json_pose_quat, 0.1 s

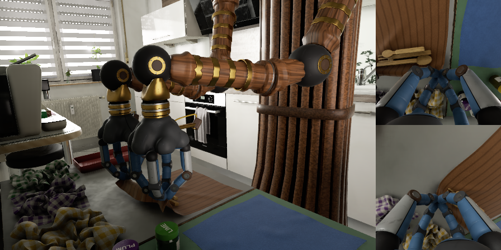R 648 -209 808, 0 0 -100, 17 98 0, 3, tips 0 -13 175, 10 -1 173, 0 10 173, -12 1 174. L 683 -10 825, 0 0 -100, -58 81 0, 6, tips 0 13 175, 11 2 174, -2 -12 174, -9 1 173. Base. Camera 1019 409 1100, -70 -68 -22, -69 72 -5
{"right": {"position": [0.648, -0.209, 0.808], "rotation": [0.000, 0.087, 0.996, 0.000], "gripper": 0.003, "thumb": [0.000, -0.013, 0.175], "index": [0.010, -0.001, 0.173], "middle": [0.000, 0.010, 0.173], "ring": [-0.012, 0.001, 0.174]}, "left": {"position": [0.683, -0.010, 0.825], "rotation": [0.001, -0.305, 0.952, 0.000], "gripper": 0.006, "thumb": [0.000, 0.013, 0.175], "index": [0.011, 0.002, 0.174], "middle": [-0.002, -0.012, 0.174], "ring": [-0.009, 0.001, 0.173]}, "base": [0.000, 0.000, 0.000]}

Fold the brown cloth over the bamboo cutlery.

{"right": {"position": [0.643, -0.208, 0.813], "rotation": [-0.001, 0.087, 0.996, 0.000], "gripper": 0.000, "thumb": [0.000, -0.006, 0.171], "index": [0.000, 0.000, 0.167], "middle": [0.000, 0.000, 0.167], "ring": [0.001, 0.000, 0.167]}, "left": {"position": [0.676, -0.009, 0.829], "rotation": [0.000, -0.305, 0.952, 0.002], "gripper": 0.000, "thumb": [0.000, 0.007, 0.171], "index": [-0.001, 0.000, 0.167], "middle": [0.000, 0.000, 0.167], "ring": [0.001, 0.000, 0.167]}}
